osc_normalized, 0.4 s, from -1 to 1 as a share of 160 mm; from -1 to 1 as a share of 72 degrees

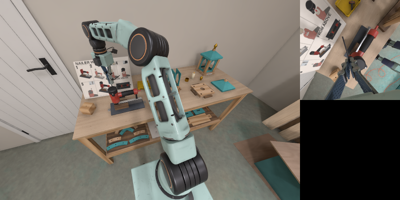R 592 197 230, 0 0 -100, -70 -71 0, 3. Base. Camera -4 111 619, 66 -20 -72, -30 -96 0

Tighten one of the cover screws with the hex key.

[-0.018, -0.021, 0.000, -0.001, -0.004, -0.210, 1.00, 0.000, 0.000, 0.000]
